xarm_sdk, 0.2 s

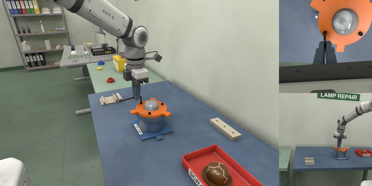R 574 238 134, -1 5 -100, 8 -100 -5, 4. Camera 385 -311 419, 31 85 -42, 93 -36 -4
arm.set_servo_cartesian([574.2, 238.2, 133.6, -177.2, 0.5, 4.6])
arm.set_gripper_position(29)

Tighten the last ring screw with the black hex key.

arm.set_servo_cartesian([575.0, 241.0, 132.4, -177.2, 0.5, -2.4])
arm.set_gripper_position(1)
